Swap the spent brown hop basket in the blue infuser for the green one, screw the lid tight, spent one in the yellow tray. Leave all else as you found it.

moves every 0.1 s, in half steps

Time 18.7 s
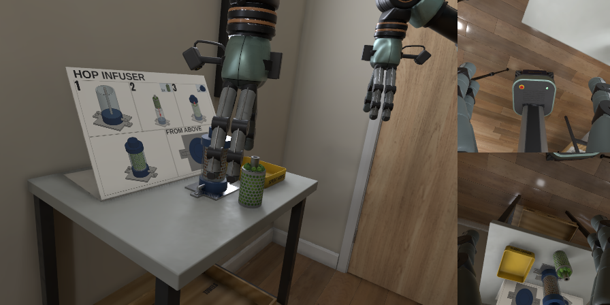C516 R583512422500600500476500403126t500425646i512574647m488574647e659478414 L507525351500600500524500597126t500575645i512426647m488426647e570440309

R502498498 L505496497
B503499505
B511495517
B522491534
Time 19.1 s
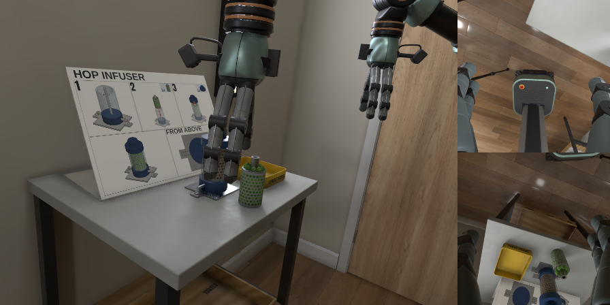C516 R579512421500600500479500402126t500425646i512574647m488574647e655478415 L505524348500600500521500598126t500575645i512426647m488426647e569440309

L496502497 B534487550
B542485562
B547483569
B547483571
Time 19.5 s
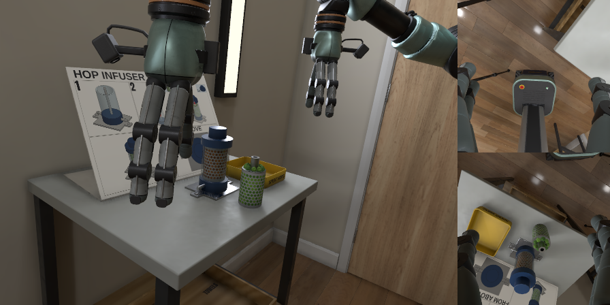C516 R544513416500600500497500400126t500425646i512574647m488574647e625478422 L486525330500600500503500600126t500575645i512426647m488426647e557439303

B543485565
B538487557
R513492494 B529489545
B519493530
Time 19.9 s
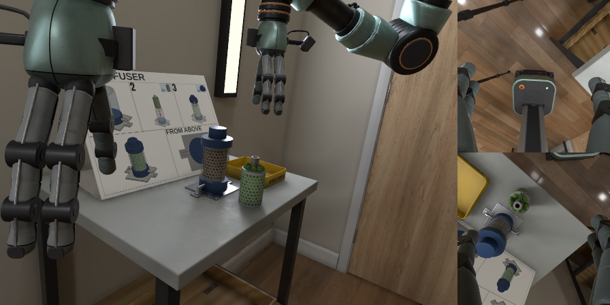C516 R518512404500600500512500401126t500425646i512574647m488574647e594478424 L473526311501600500488500599126t500575645i512426647m488426647e547439295

B507497512
hold
hold
hold
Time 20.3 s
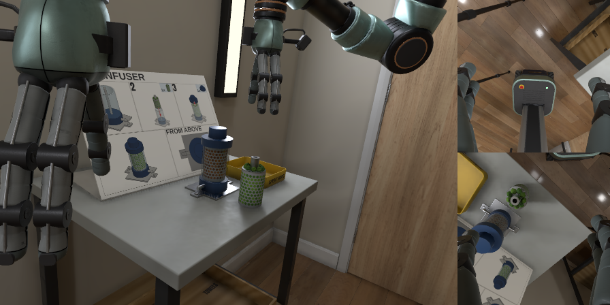C516 R518512404500600500513500401126t500425646i512574647m488574647e591478424 L473525310500600500487500599126t500575645i512426647m488426647e546439294

hold
hold
hold
hold
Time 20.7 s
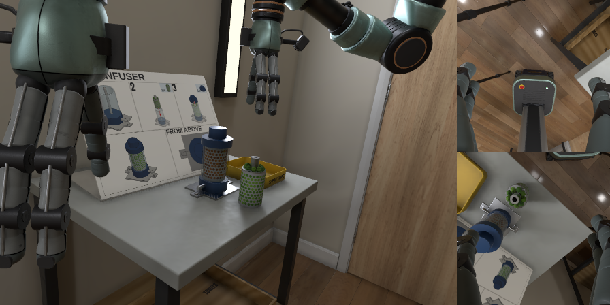C516 R517513404500600500513500401126t500425646i512574647m488574647e590478424 L473525310500600500487500599126t500575645i512426647m488426647e546439294

hold
hold
R502498500500504500500t500501500i500499500m500499500
R497500504500528500500t500509500i500491500m500491500
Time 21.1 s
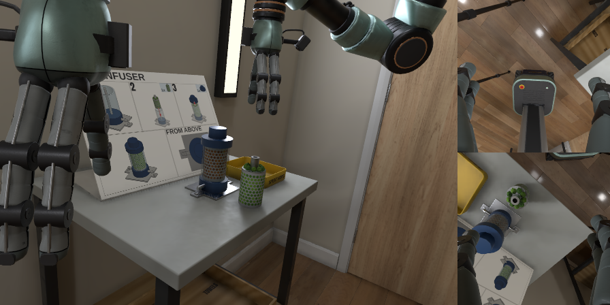C516 R517512404500600500512500401126t500425646i512573647m488573647e590478424 L473525310500600500487500599126t500575645i512426647m488426647e546439294

R493502509500556500500t500512500i500488500m500488500
R490506515500582500500t500511500i500489500m500489500
R487508520500600500500t500508499i500490499m500490499
R486508522500608500500t500507500i500489500m500489500
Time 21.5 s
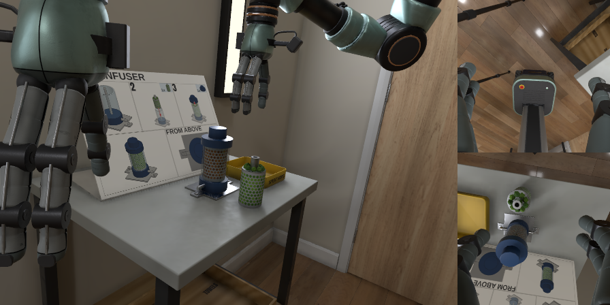C516 R514514408501600500451500413101t500440646i512558647m488558647e589476427 L473525310500600500487500599126t500575645i512426647m488426647e546439294

R486508522500612500500t500506500i500489500m500489500
R487508520500612502500t500506500i500488500m500488500
R487506520502610500500t500507500i500489500m500489500
R487506520500610500500t500508500i500496500m500496500
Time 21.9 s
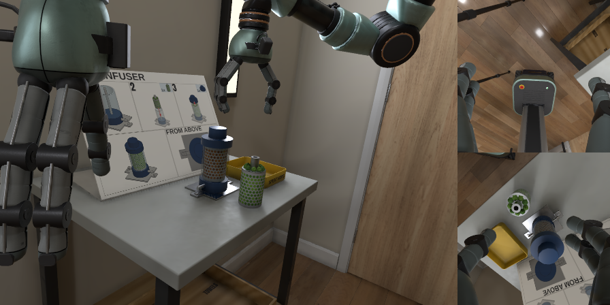C516 R511516412500600500406500465083t500446646i512546647m488546647e587474430 L473525310500600500487500599126t500575645i512426647m488426647e546439294

R485506520500612500500t500508500i500495500m500495500
R486508522502612500500t500509500
R486508522502612500500t500499500
R486508522500612502500t500509499i500490499m500490499
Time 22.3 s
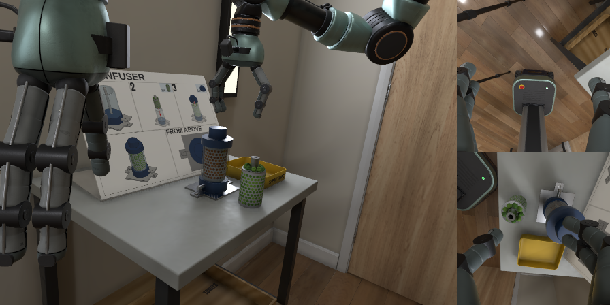C516 R507518417501600500414501552070t500454646i512541647m488541647e585473432 L473525310500600500487500599126t500575645i512426647m488426647e546439294

R485506520500610502500t500502500i500499500m500499500
R487506520500612500500t500503500i500501500m500501500
R487508520502610500500t500501500
R486508522502612500500t500501500
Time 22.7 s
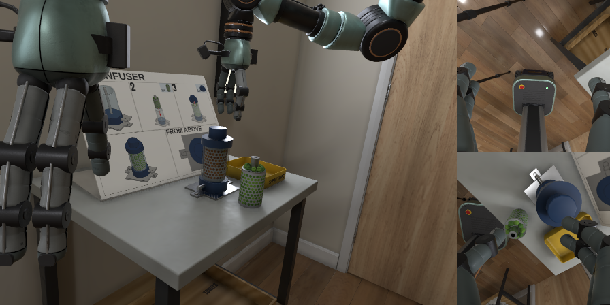C516 R504520421500600500468500595065t500457646i512540647m488540647e583471434 L473525310500600500487500599126t500575645i512426647m488426647e546439294

R484508522500612502500
R485506520500610502500
R487508520500610500500
R487508520502612500500
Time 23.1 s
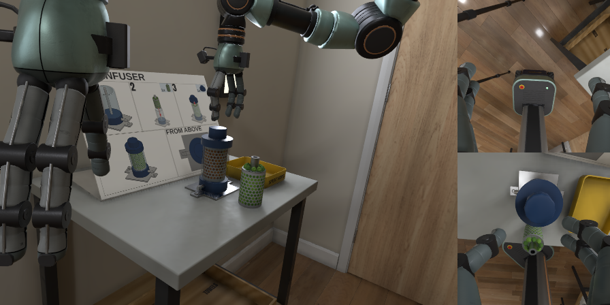C516 R500523427500600500555500584065t500458646i512540647m488540647e580470435 L473525310500600500487500599126t500575645i512426647m488426647e546439294

R487506520502608500500
R489504517500592500500
R492504513500574500500
R497502508500544500500 L507496497
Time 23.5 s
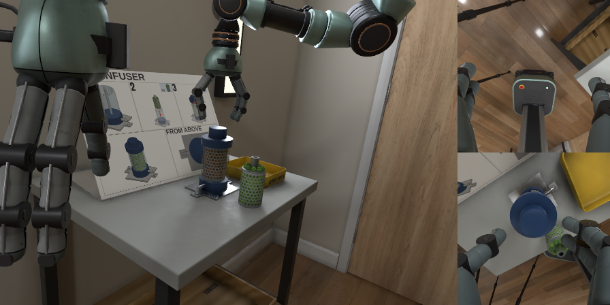C516 R498524430501600500593500537065t500458646i512540647m488540647e577469435 L473525310500600500487500599126t500575645i512426647m488426647e546439294

hold
hold
hold
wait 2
R505494497
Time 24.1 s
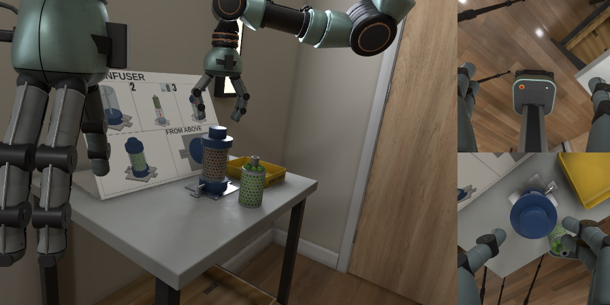C516 R498524430501600500594500534065t500458646i512540647m488540647e577469435 L473525310500600500487500599126t500575645i512426647m488426647e546439294

hold
hold
hold
R502506498502502500500t500505500i500495500m500495500
R502516498
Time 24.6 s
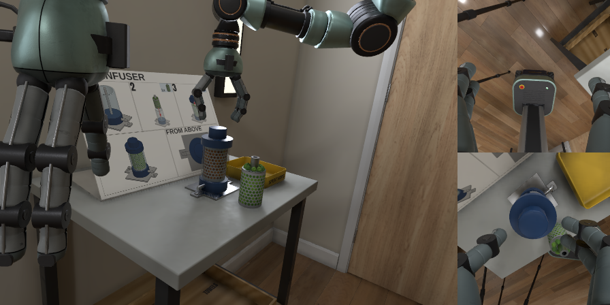C516 R498525430501600500594499534061t500460646i512539647m488539647e577469435 L473525310500600500487500599126t500575645i512426647m488426647e546439294

R503528496500504502500t500505500i500495500m500495500
R502534498500506502500t500507499i500495499m500495499
R502530498500506500500t500501500i500499500m500499500
R502522498
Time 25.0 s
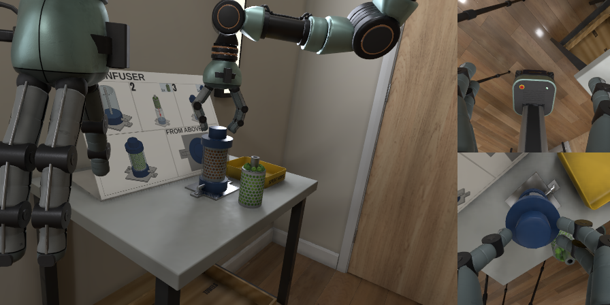C516 R498532430500600500595500531052t500465645i512534646m488534646e578471432 L473525310500600500487500599126t500575645i512426647m488426647e546439294

hold
Rt500499500
hold
Rt500509500i500492500m500492500
R502498498t500512500i500488500m500488500
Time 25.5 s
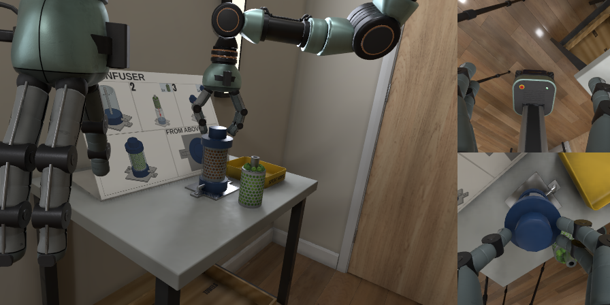C516 R498533430500600500595500531047t500468646i512532647m488532647e578471432 L473525310500600500487500599126t500575645i512426647m488426647e546439294

R502498498t500512500i500488500m500488500
Rt500503499i500498499m500498499
Rt500511496i500494498m500494498
Rt500521492i500486495m500487495
Rt500526489i500481494m500482494
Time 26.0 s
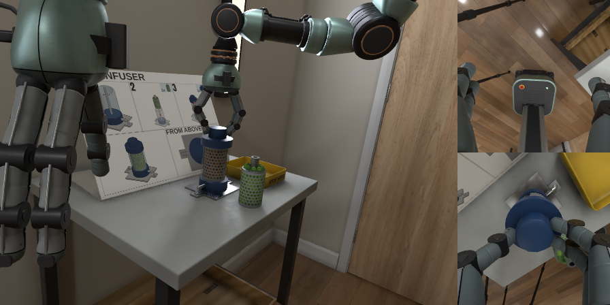C516 R497533430500600500595500531036t500472645i512526646m488526646e578471432 L473525310500600500487500599126t500575645i512426647m488426647e546439294

Ri500482494
Rt500527489i500480494m500480494
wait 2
R504496499500454500500
R504496499500406500500
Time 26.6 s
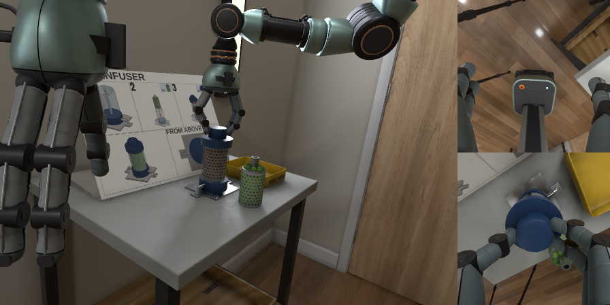C516 R497533430500600500591500541034t500474645i512525646m488525646e577471432 L473525310500600500487500599126t500575645i512426647m488426647e546439294

R504494501500384500500
R504494501500382502500
R504494501500378502500
R504494501500380500500
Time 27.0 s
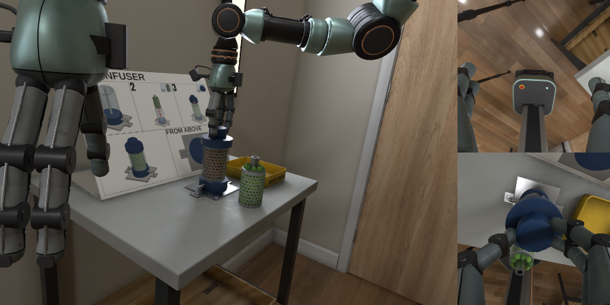C516 R498533430500600500521500598034t500474645i512525646m488525646e578471432 L473525310500600500487500599126t500575645i512426647m488426647e546439294

R502494500500380500500
R502494500500380500500
R502494500500380502500
R502494500500380502500
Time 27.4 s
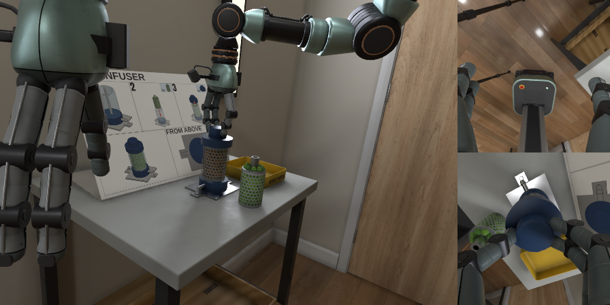C516 R498533430500600500448500586034t500474645i512525646m488525646e578471432 L473525310500600500487500599126t500575645i512426647m488426647e546439294

R502494500500382500500
R500494498500382500500
R500494498500380500500
R500494498500382500500
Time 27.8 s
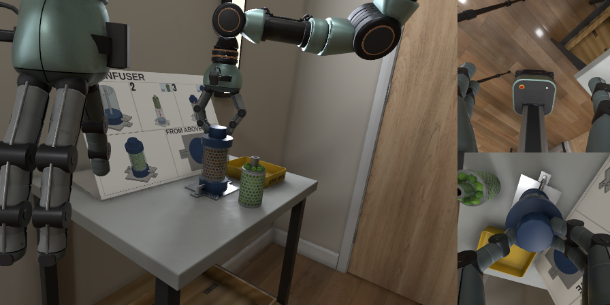C516 R498533430500600500402500518034t500474645i512525646m488525646e578471432 L473525310500600500487500599126t500575645i512426647m488426647e546439294

R500492498500382500500
R500492498500380500500
R501492496500380500500
R503492496500382500500
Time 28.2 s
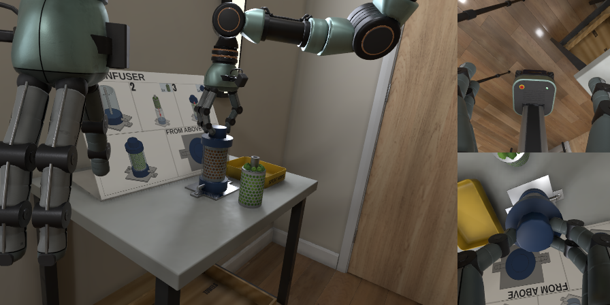C516 R498533431500600500429500430034t500474645i512525646m488525646e578471432 L473525310500600500487500599126t500575645i512426647m488426647e546439294

R503492496500382500500
R503492496500382500500
R503492496500382500500
R503492496500382500500
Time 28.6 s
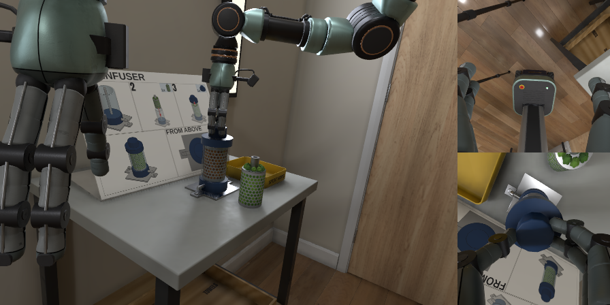C516 R498532431500600499506499400034t500474645i512525646m488525646e578471432 L473525310500600500487500599126t500575645i512426647m488426647e546439294

R503492496502382500500t500526490m500481494
R505492497502384500500t500524491i500481494m500482494
R505492497500380500500t500522492i500483495m500484495
R505492497500382500500
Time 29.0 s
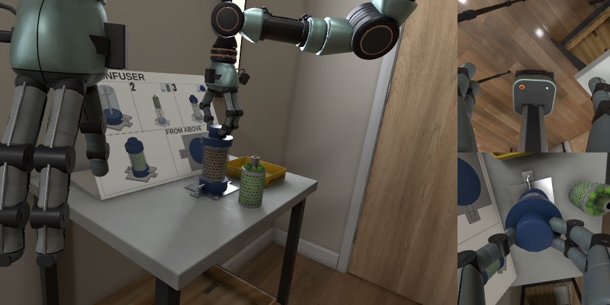C516 R497532430500600499579499438034t500473645i512525646m488525646e578471432 L473525310500600500487500599126t500575645i512426647m488426647e546439294

R505492497502382500500t500521493i500484495m500485496
R505492497502416500500
R504492499500462500500i500485495
hold
